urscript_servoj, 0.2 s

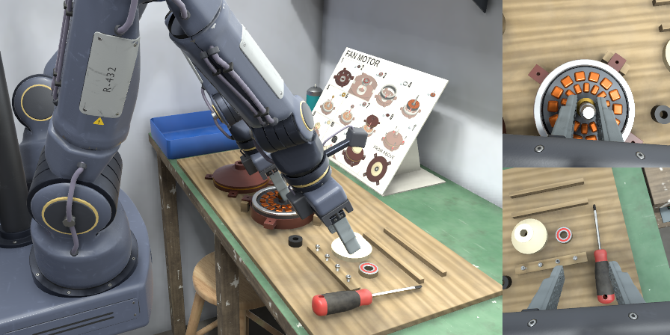R joints 19 13 10 127 109 -19 57, 437 -289 134, 47 -6 -88, -13 -99 0, 54. L joints -16 48 14 111 91 -31 86, 489 1 70, 45 -12 -89, -26 -97 0, 22. Torso joints 513. Base. Camera 9 -875 568, 38 83 -41, 91 -42 0
servoj([0.3230, 0.2271, 0.1723, 2.2248, 1.9012, -0.3373, 1.0031]) # right
rq_move(130) # right
servoj([-0.2750, 0.8291, 0.2401, 1.9299, 1.5886, -0.5379, 1.5031]) # left
rq_move(204) # left
set_torso([0.513])
set_base([0.000, 0.000, 0.0000])

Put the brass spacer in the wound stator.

servoj([-0.2761, 0.8350, 0.2360, 1.9300, 1.5754, -0.5343, 1.5162]) # left
rq_move(254) # left
set_base([0.000, 0.000, 0.0001])
